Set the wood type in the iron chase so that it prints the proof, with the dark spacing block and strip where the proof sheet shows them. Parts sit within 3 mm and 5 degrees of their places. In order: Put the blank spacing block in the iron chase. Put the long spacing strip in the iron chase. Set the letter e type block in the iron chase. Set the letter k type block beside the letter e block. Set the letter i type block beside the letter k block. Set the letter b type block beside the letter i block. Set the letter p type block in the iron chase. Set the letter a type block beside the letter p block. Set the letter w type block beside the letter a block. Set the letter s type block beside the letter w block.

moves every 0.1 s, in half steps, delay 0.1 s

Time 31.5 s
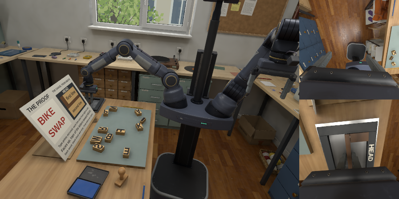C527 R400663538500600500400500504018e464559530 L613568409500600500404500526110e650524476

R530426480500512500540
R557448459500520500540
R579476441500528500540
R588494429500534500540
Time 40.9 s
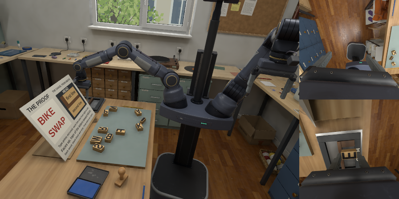C527 R391654531500600500400500504049e463562527 L613568409500600500404500526110e650524476

R501506502
R501514502
R503518501
R503516501498500501500
R506512499
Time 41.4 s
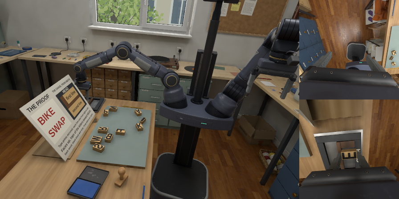C527 R391656531500600500400500504049e462564527 L613568409500600500404500526110e650524476

R508508498
R507504496
R504502500
R503504501
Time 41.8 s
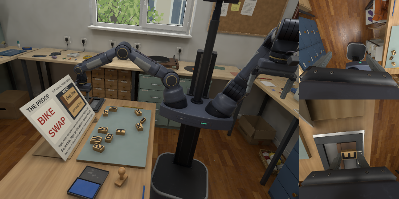C527 R392659531500600500400500504049e462564527 L613568409500600500404500526110e650524476

R503508501
R501510502
R501510502
R501506502
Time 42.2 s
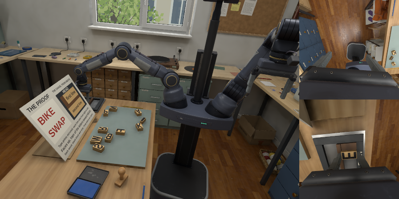C527 R392661531500600500400500504049e461565527 L613568409500600500404500526110e650524476

R501502502
hold
hold
R503498501
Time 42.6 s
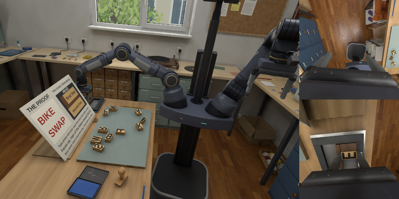C527 R392662531500600500400500504049e461566527 L613568409500600500404500526110e650524476

hold
R503498501500500500505
hold
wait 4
R503480501
